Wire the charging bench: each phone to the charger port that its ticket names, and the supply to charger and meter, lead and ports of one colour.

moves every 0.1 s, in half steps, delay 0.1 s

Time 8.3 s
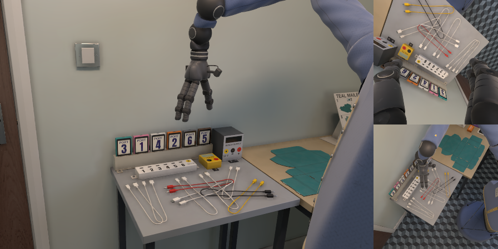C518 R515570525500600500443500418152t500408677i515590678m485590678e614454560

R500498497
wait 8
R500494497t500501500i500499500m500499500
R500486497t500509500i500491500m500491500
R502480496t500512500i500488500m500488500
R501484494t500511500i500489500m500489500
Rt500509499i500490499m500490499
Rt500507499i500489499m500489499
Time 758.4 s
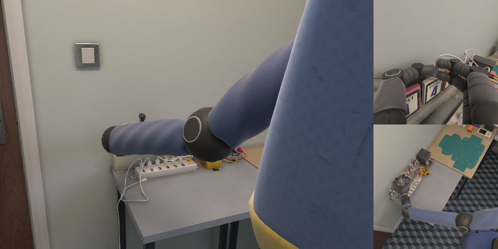C518 R478604572531510594595494469001t500488657i515510660m485513661e518552412

hold
R503512493
R504512495
R504514495
hold
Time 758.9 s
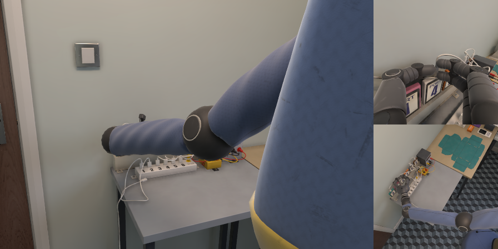C518 R478604572531510595595494469002t500488657i515510659m485513661e518551413

hold
Rt500511494i500490495m500488493
R504516495t500514492i500488493m500485492
R504518495
Ri500487493
Rm500484491
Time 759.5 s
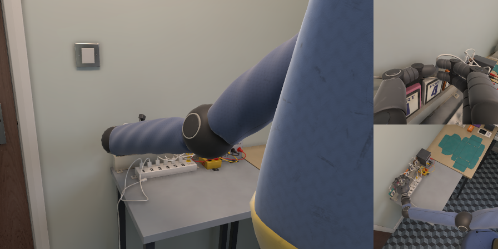C518 R478604572531509595595494469001t500488657i515510660m485513661e518551414

R505520494
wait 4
R505516494i500488493m500485492
R505514494t500511494i500490495m500487493
R505512494t500509495i500492495m500489494
R504510495t500508496i500493496m500490495
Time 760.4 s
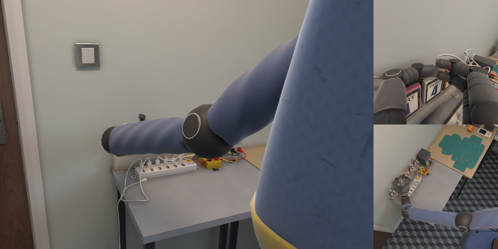C518 R478604572531510594595494469001t500488657i515510660m485513661e518551413

Rt500507496m500491495
Rt500507497i500494497
Rt500506497m500492496
hold
Ri500495497
Rt500505498
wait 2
R505504494t500504498i500496498m500494496
R505500494t500503499m500494497
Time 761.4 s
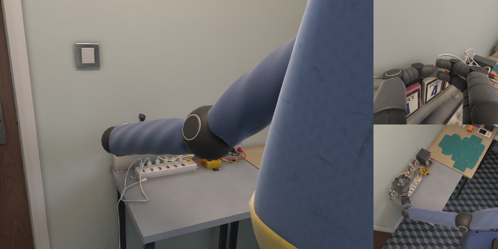C518 R478604571531510594595494469001t500488658i515510660m485513661e518552413

R504496495t500501499i500500499m500497497
Rt500496500i500505499m500502498
Rt500493501i500508500m500506499
R501494494t500492502i500508501
R501490494m500506500
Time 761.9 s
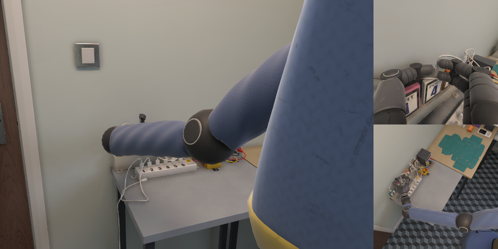C518 R478604571531510594595494469014t500481659i515517660m485518660e519553411

R502488496
R502490496i500501500m500501500
hold
R500494497
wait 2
Rt500501499
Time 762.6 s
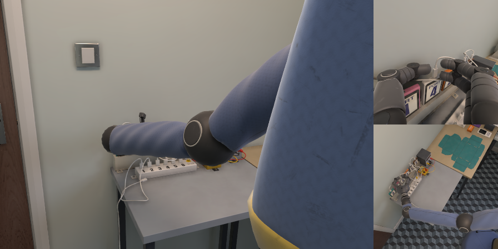C518 R479603571531510594595494469017t500479658i515519660m485519660e519553410

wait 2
R503496498498492501500
R504496499498482501500
R506498498498472504500
R504496499498462504500
R506498501496454505500
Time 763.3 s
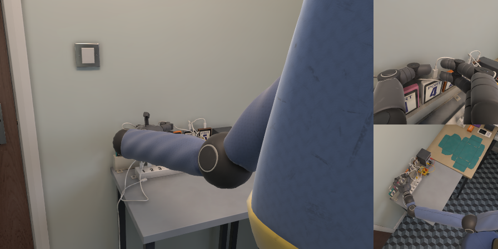C518 R479603572514513598599496487017t500480658i515519660m485519660e532568401

R506496501495448503500
R503496500495448503500
R504496499496452505500e622548509
R502496499498462504500
R504498499498470501500
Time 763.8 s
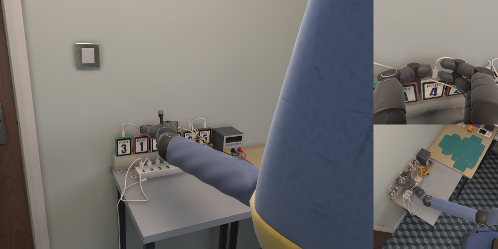C518 R478603572473517595596499528017t500480658i515519660m485519660e560582398

R500498497498482501500
hold
hold
hold
hold
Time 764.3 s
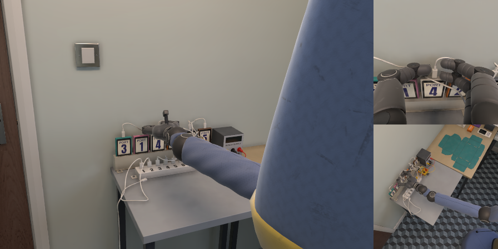C518 R478603572468518593594500533017t500480658i515519660m485519660e566584399

R502496499
hold
R500496500
R498496501
hold
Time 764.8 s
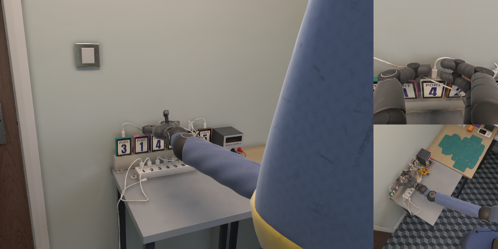C518 R478603573467518593594500533017t500480658i515519660m485519660e566583399

hold
Ri500501500
hold
R499494496
R498494497t500503500i500497500m500497500
R498494497t500505500i500495500m500495500
hold
Rt500504500i500495500m500495500
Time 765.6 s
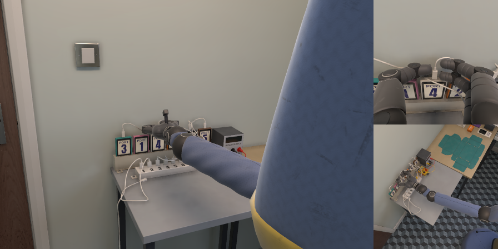C518 R478602573467518593594500533011t500483658i515516660m485516660e565583399

Rt500498500i500495500m500495500
Ri500495500m500500499
Ri500495500m500501499
Ri500495500
Ri500495500
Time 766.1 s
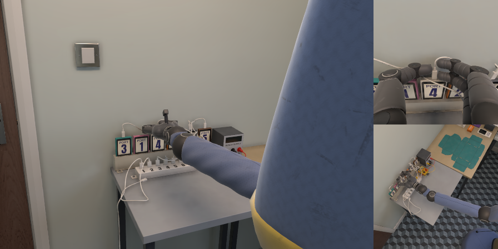C518 R478602573467518593594500533008t500481658i515510660m485515660e565583399

Ri500495500
Ri500495499
Rt500505498i500498498m500498499
Rt500509497i500496497m500494498
Rt500511495i500493496m500492497
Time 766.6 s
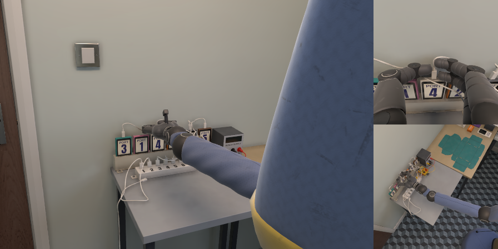C518 R478602573467518593594500533005t500482658i515506660m485514659e565583399

Rt500510495i500493496
Rt500508497
Rt500508496
Rt500509496i500493496m500492497
hold
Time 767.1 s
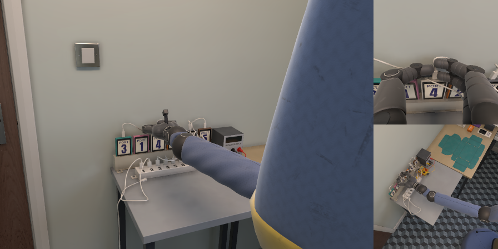C518 R478602573467518593594500533001t500485658i515505659m485513659e565583399

hold
Rt500509495
Ri500492496
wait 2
R500500497
R500504497
R500510497
R500512497
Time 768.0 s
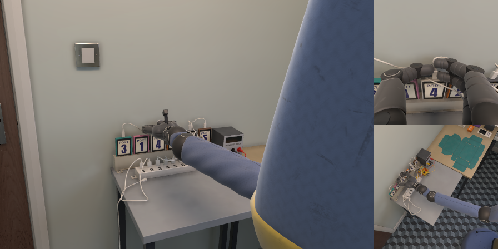C518 R478602573467517593594500533001t500485658i515504660m485513660e565583399

R500514497
hold
R502516499
hold
R500516497
hold
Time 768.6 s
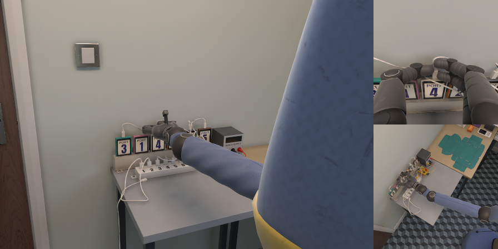C518 R478603573467517593594500533001t500485658i515504660m485513660e565583400

hold
R500518497t500513493i500490494m500489495
R503520498t500514492i500489493m500488494
R503522498m500487494
R503524498
hold
R502526496
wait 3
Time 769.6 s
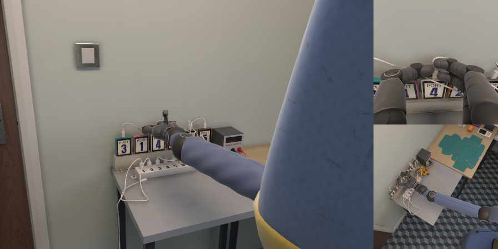C518 R478603573467517593594500533001t500486658i515504659m485513660e564583400

hold
R505528497500496500500t500516491i500487493m500486493
R505530497500488500500t500517490i500487492
R507532495502486499500
R507534495m500485493
R505536497
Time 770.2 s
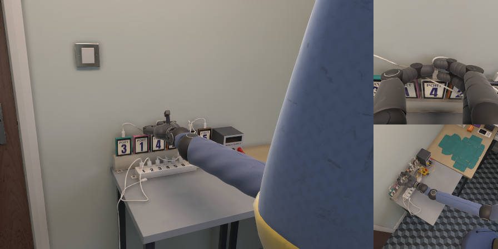C518 R478603573461517591592500539000t500486658i515503659m485513659e569584401

R502536496499498498500
hold
hold
hold
hold
R505532497500502500500t500515492i500489494m500487494
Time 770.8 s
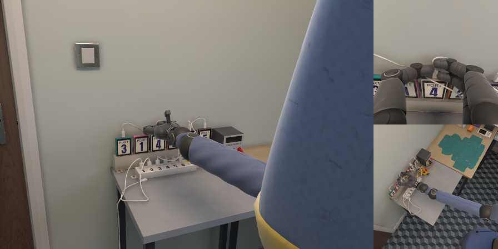C518 R478603573461517590592500540000t500486658i515503659m485513659e569584401

R504522495500506500500t500513493i500490495m500489495
R502514496500512500500t500512493i500491495
R502506496502514499500t500511494i500492495m500490496
R502502496502512499500
R504500495i500493496m500491496
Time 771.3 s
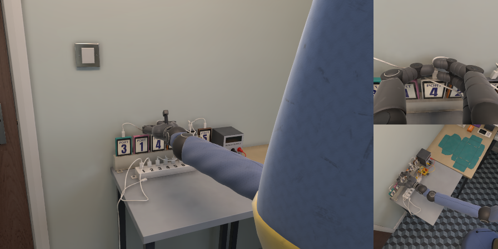C518 R478603573469518593595500532000t500485658i515504659m485513660e564583399

R504498495t500510495
R505496497
R503494498
hold
R500496497
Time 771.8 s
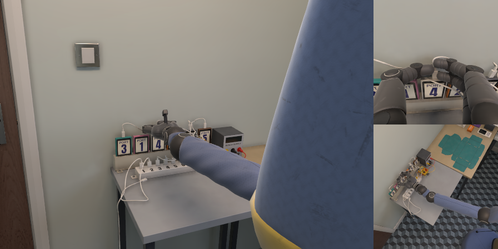C518 R478602573470518594595500531001t500485658i515504660m485513660e563583398

hold
hold
R500494497
R500490497
R500488497
R500490497
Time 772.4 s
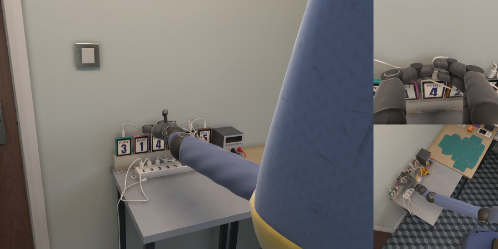C518 R478602573470517594595500531000t500485658i515504660m485513660e563583398

R500492497
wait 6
R499496496
hold
hold
hold
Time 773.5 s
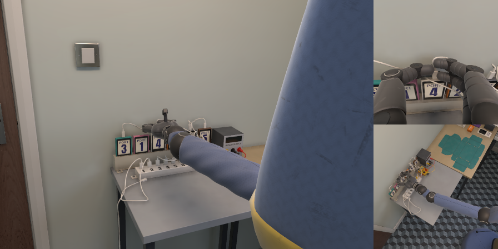C518 R478601572470517594595500531000t500485658i515504660m485513660e563583398

R500500497499498498500t500511494i500491495m500490495
R500508497498496497500t500512494
R499514498496496498500
R499516498493498497500m500489495
R499518498492500496500
R499520498492500496500
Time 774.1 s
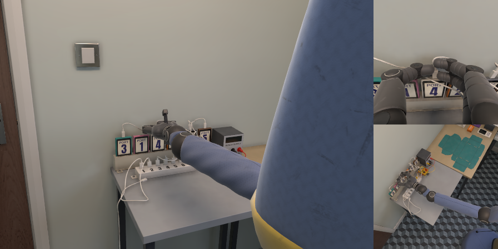C518 R478603572468521593595500533000t500486658i515504660m485513660e563583399

R500522500492500496500
R500522500493500497500
R500522497
R502522496503500500500
hold
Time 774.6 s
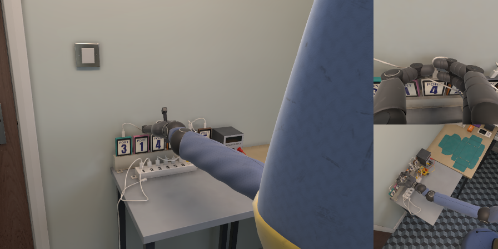C518 R478603573469524592595500532000t500486658i515504659m485513660e563582399

R502522496503500500500
R502522496503498500500
hold
hold
R502520496
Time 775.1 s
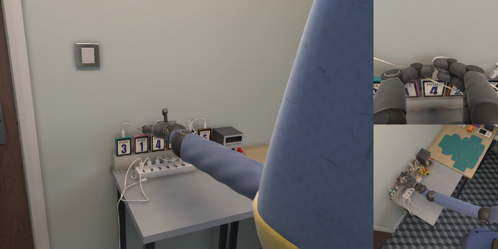C518 R478603573468522592594500533000t500486658i515504659m485513660e563583399

R502512496t500511494i500492495m500490495
R502504496t500510495i500492496
R500500497i500493496m500491496
R500498497t500509495
R502496496
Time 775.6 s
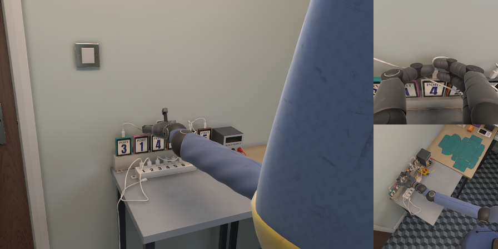C518 R478603573468522592594499533001t500486658i515504660m485513660e563583399

R501496494m500492496
hold
hold
R500496497
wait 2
R500492497
R500490497
